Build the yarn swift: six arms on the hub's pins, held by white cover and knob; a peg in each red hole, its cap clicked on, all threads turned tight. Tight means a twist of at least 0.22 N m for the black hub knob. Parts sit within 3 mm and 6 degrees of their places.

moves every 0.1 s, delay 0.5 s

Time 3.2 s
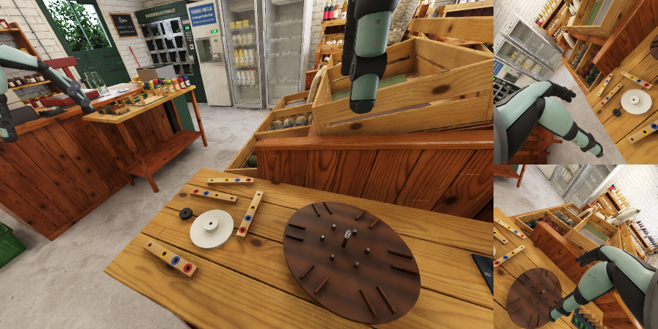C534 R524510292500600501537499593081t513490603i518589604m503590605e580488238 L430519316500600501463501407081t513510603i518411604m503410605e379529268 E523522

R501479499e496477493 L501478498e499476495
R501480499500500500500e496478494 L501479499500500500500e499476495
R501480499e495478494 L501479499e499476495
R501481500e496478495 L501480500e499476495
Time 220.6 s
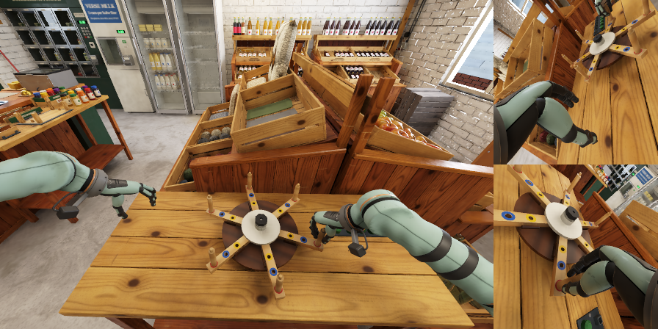C537 R555621324504600494436507577012t512525606i518548605m503550605e622592261 L428601331500600500422500437058t513497605i518425605m503425605e374538257 E501532

R505464502t500498499e505480510
R511458507501500500500e506476510
R525475516501500501500e506485501
R537499525501500501500e504501492
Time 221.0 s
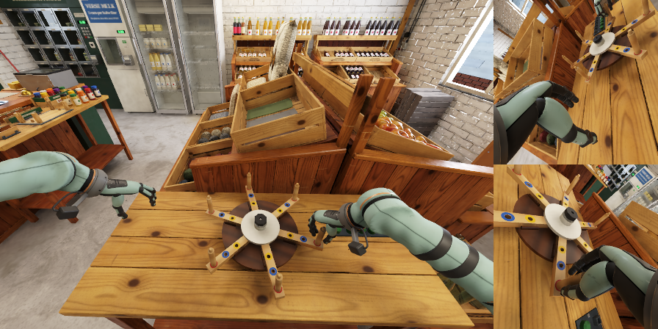C537 R554618324504600494436507577029t513518605i518559605m503559605e622591263 L428600331500600500422500437058t513497605i518425605m503425605e374538257 E501532

R538523526502500501500
R534539522503500501500
R531545520503500501500
R528546518
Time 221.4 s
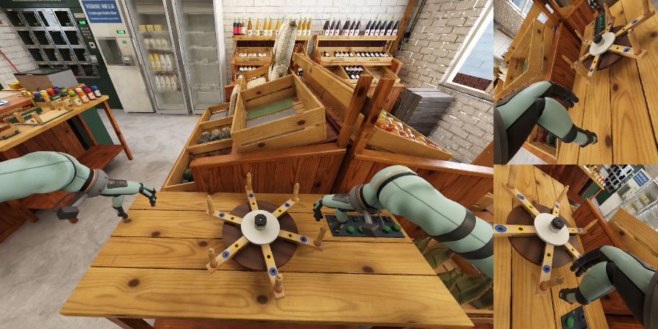C537 R560605328504600495436506577034t513516604i518563605m503563605e625583265 L428601332500600500422500437058t513497605i518425605m503425605e374538257 E501532

R523543514502501500500
R517538510502501500500e487523496
R510528506502500500500
R504518502
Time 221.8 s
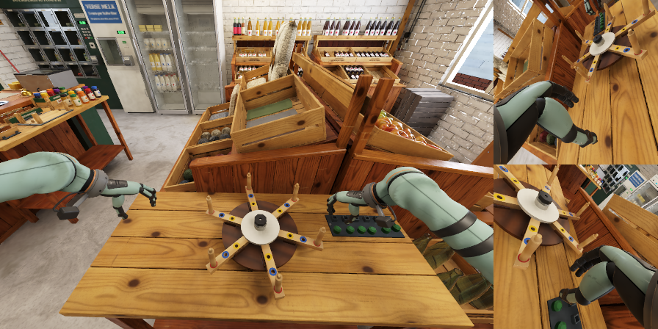C537 R575619339501600497436502577034t513516604i518563605m503563605e623591260 L428601332500600500422500437058t513497605i518425605m503425605e374538257 E501532

R501508499
hold
hold
hold
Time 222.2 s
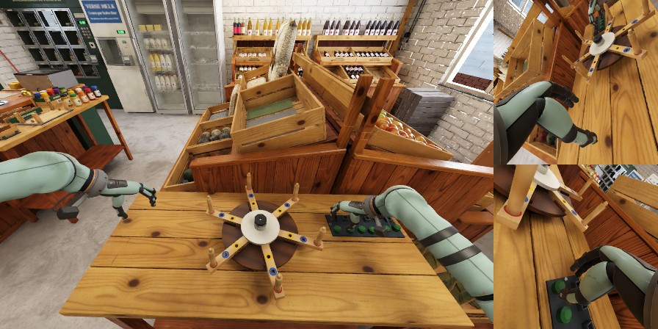C537 R583636344500600500436500577034t513516604i518563605m503563605e619599258 L428600331500600500422500437058t513497605i518425605m503425605e374538256 E501532

R499505500
R498511501
R499512500
R500509499
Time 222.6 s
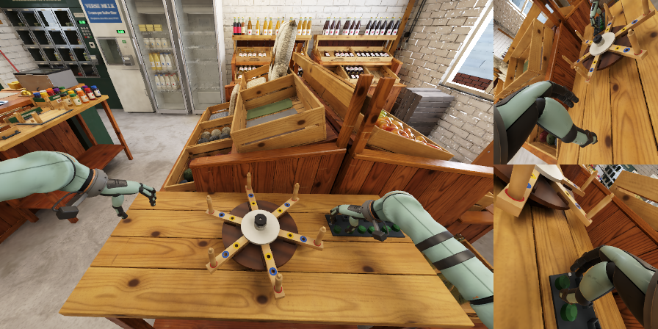C537 R583638344500600500436500577034t513516604i518563605m503563605e618600258 L428600331500600500422500437058t513497605i518425605m503425605e374538257 E501532

R500505498
hold
hold
hold
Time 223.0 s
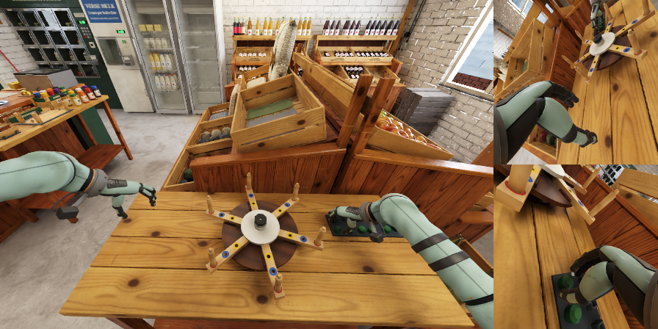C537 R583642344500600500436500577034t513516604i518563605m503563605e617602257 L428601331500600500422500437058t513497605i518425605m503425605e374538257 E501532

Rt501511500i500494500m500493500
hold
Rt501510500i500493500m500492500
Ri500494500
Rt500504500m500495500
Rt500507499i499493500m500494499
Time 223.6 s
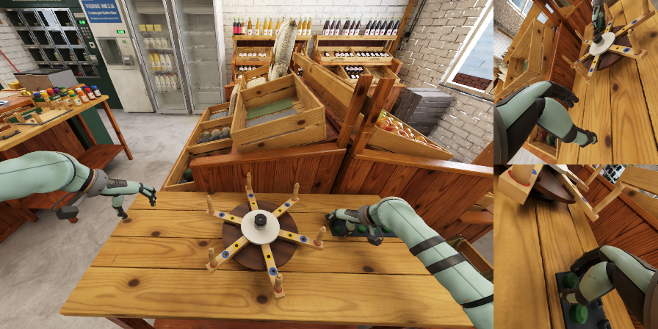C537 R583643344500600500436500577032t513517604i518562605m503562605e616603257 L428601331500600500422500437058t513497605i518425605m503425605e374538257 E501532

Rt501510498i499493499m501492498
Rt501513497i499491499m501492497
Ri499491497m501492496
Rt500514496i499493497m500494496
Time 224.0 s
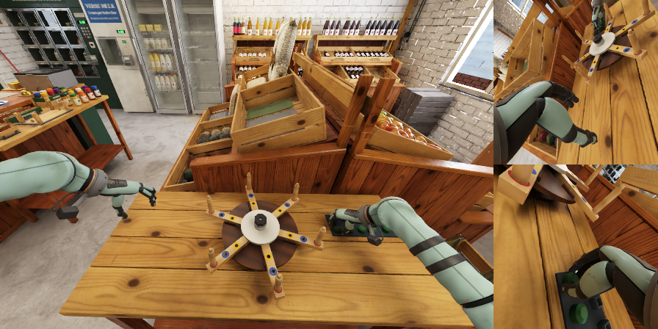C537 R583643344500600500436500577019t514524605i518556606m503555606e616603257 L428601331500600500422500437058t513497605i518425605m503425605e374538257 E501532

hold
hold
R499487500
R497474500
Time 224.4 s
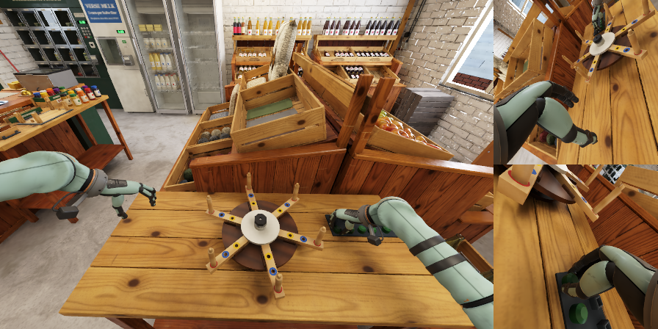C537 R583643344500600500436500577016t514524605i517553606m504553606e616603257 L428601331500600500422500437058t513497605i518425605m503425605e374538257 E501532

R487462500
R474456501
R460461502
R449470503e486496527
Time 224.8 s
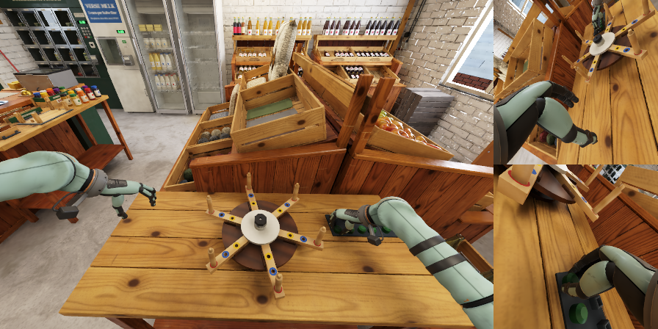C537 R583643344500600500436500577016t514525605i517554605m503553604e617602257 L428601331500600500422500437058t513497605i518425605m503425605e374538257 E501532

R443478503e478501530
R440482503e474501531
R440484503e470500532
R441485503e467499532
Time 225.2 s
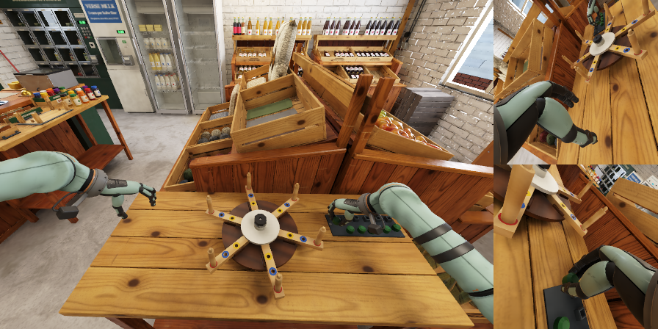C537 R574627345500600500436500577016t514525605i517554605m503553604e618596264 L428600331500600500422500437058t513497605i518425605m503425605e374538257 E501532

R440484503e463498532
R441484503
R441484503
R441484504
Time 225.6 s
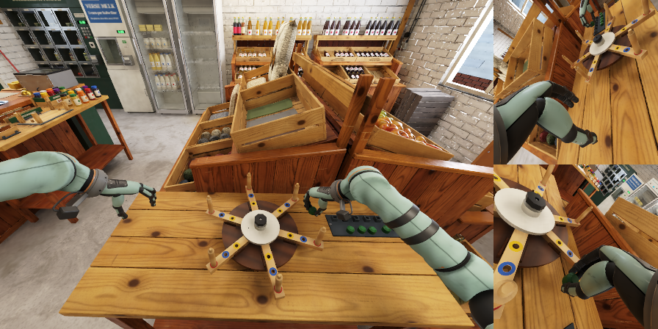C537 R549618347501600500436501577016t514525605i517554605m503553604e607596277 L428601331500600500422500437058t513497605i518425605m503425605e374538257 E501532

R441485503
R441485503
R441484503
R442485503
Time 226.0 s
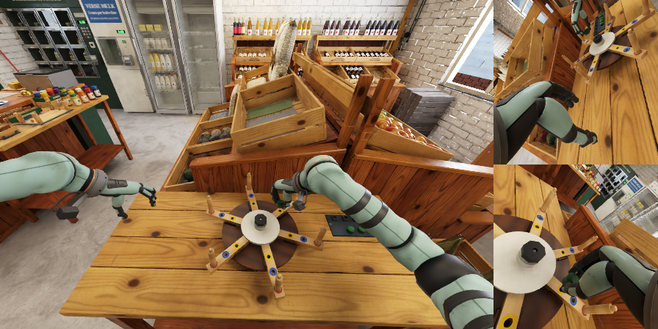C537 R519611349501600500436501577016t514525605i517554605m503553604e590593291 L428601331500600500422500437058t513497605i518425605m503425605e374538256 E501532

R446488502
R452492502e460478507
R469501502e475486503
R487508501
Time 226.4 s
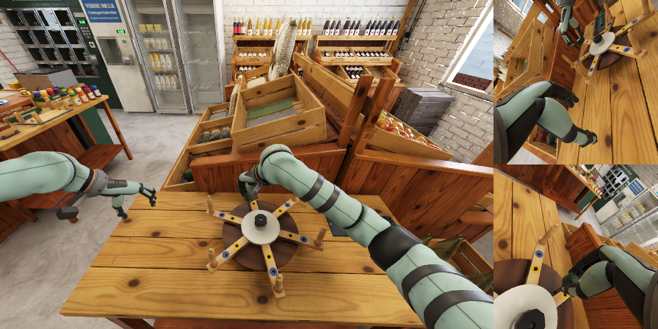C537 R493605350501600500436501577016t514525605i517554605m503553604e569586300 L428601331500600500422500437058t513497605i518425605m503425605e374538256 E501532

R497507499
hold
hold
hold
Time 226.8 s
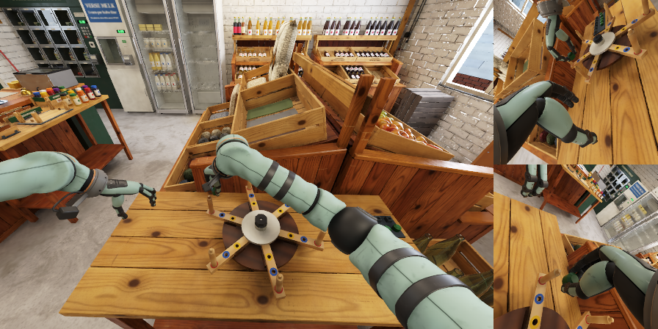C537 R473603351501600500436501577016t514525605i517554605m503553604e552578303 L428601331500600500422500437058t513497605i518425605m503425605e375538256 E501532

hold
hold
R502498499
hold
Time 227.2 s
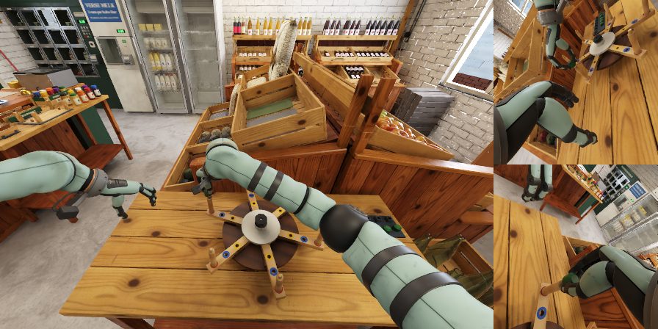C537 R471605351500600500436500577016t514525605i517554605m503553604e551579302 L428600331500600500422500437058t513497605i518425605m503425605e374538256 E501532

R502498499
hold
hold
R501500499499500501500
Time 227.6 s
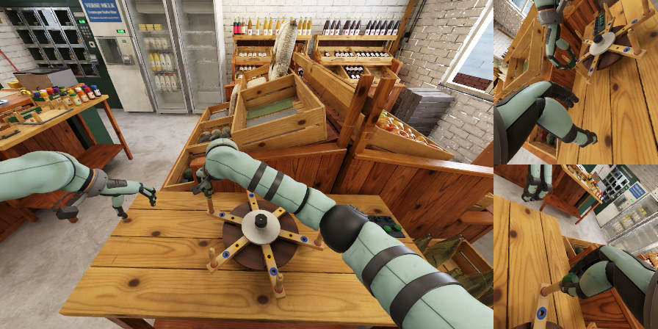C537 R471605351500600500436500577016t514525605i517554605m503553604e551579302 L428601331500600500422500437058t513497605i518425605m503425605e375538256 E501532

R501502499498500502500
R501503499
R501504499
R501504498
R501504498
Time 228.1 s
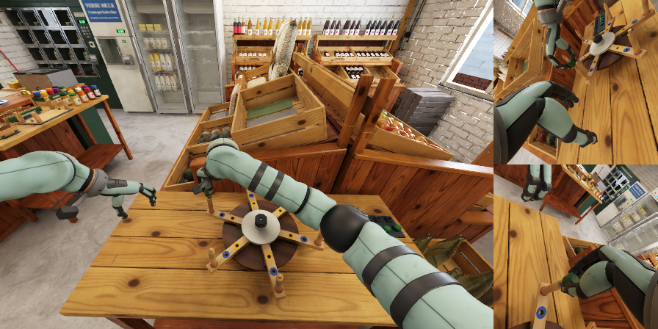C537 R471605352500600500436500577016t514525605i517554605m503553604e551579302 L428600331500600500422500437058t513497605i518425605m503425605e375538256 E501532

R501503498
R501501498
R501500498
hold
